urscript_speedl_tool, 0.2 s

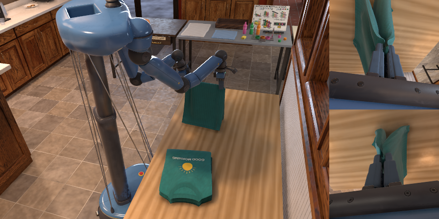R 331 932 1530, 9 100 3, -31 6 -95, 8. L 118 932 1598, 31 95 10, 29 -19 94, 9. Base. Camera 2034, -3 58 81, 100 4 0

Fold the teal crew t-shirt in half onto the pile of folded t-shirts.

speedl(in_tool([-0.003, -0.004, -0.012, 0.01, 0.05, 0.00]), a=5) # right
rq_move(236) # right
speedl(in_tool([-0.005, 0.003, -0.010, -0.03, -0.01, 0.00]), a=5) # left
rq_move(235) # left
set_base([0.000, 0.000, 0.00])
